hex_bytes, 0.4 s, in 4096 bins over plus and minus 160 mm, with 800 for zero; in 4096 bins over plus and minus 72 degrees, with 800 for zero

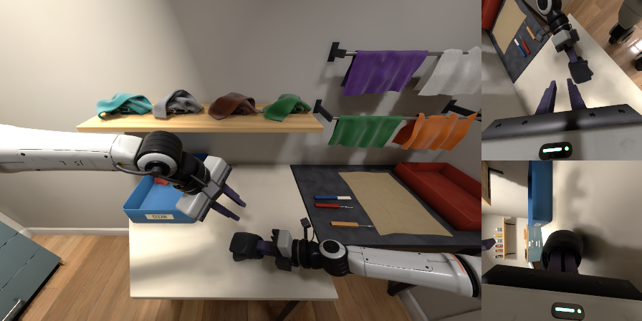R 5 534 244, -85 42 30, 40 91 -14, 4. L -9 377 265, 47 86 19, -45 42 -79, 28. Base. Head 0 38. Camera 576, 0 61 79, 100 0 0

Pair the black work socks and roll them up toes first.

800800800800800800F8586088587C6ED83A6F5C78800800800800800
